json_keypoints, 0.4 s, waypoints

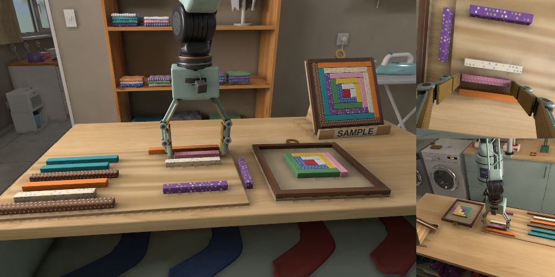R 811 316 27, 0 0 -100, -2 100 0, 140. Base. Camera 105 340 371, 91 -7 -40, -8 -100 0
{"arm": {"points": [811.2, 315.7, 147.2, 811.9, 235.8, 27.3, 809.4, 395.4, 27.2]}, "base": [0.0, 0.0, 0.000]}

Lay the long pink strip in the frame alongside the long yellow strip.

{"arm": {"points": [810.4, 315.0, 146.8, 812.2, 245.3, 26.5, 809.2, 385.9, 27.1]}, "base": [0.0, -0.7, 0.000]}
